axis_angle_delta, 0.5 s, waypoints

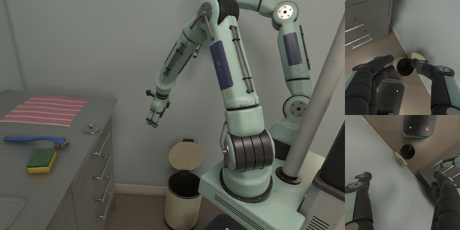R 599 -231 1206, 0 0 -100, 0 100 0, 152, tips 0 -92 177, 15 90 178, -15 90 178. L 603 84 892, 36 -20 -91, 27 -91 31, 42, tips 0 33 176, 15 -32 178, -15 -31 178. Camera -138 784 1442, 60 -66 -46, -71 -70 9

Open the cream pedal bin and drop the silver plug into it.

right position: 0.0 -0.1 0.0; rotation: 0.26 -0.95 -0.15 0.1
left position: 0.0 16.8 10.4; rotation: 0.80 0.03 -0.60 17.1; gripper: 4.2; thumb: 0.0 0.0 0.0; index: 0.0 -0.1 0.0; middle: 0.0 0.0 0.0
